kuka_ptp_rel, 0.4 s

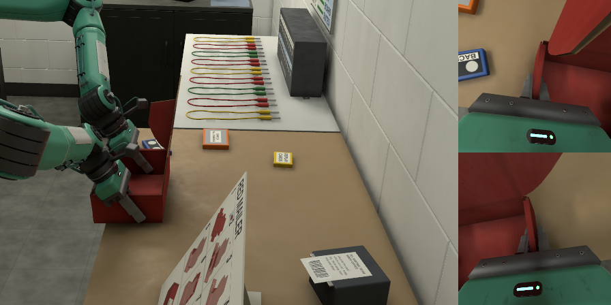R joints 80 23 -114 104 -146 69 -77, 592 -59 25, 57 0 -82, -1 -100 -1, 14. L joints 78 40 -114 111 28 -63 96, 589 170 27, 59 -1 -81, -1 -100 0, 9. Torso joints 711. Base. Camera 736 -1268 773, 4 90 -44, 100 -3 4

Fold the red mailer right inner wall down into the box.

R: PTP_REL {A1 0.89, A2 0.40, A3 0.42, A4 1.07, A5 1.01, A6 0.50, A7 -0.40}
R: GRIP(9.8)
L: PTP_REL {A1 0.81, A2 -0.19, A3 0.77, A4 0.43, A5 1.23, A6 -0.96, A7 -0.46}
L: GRIP(6.5)
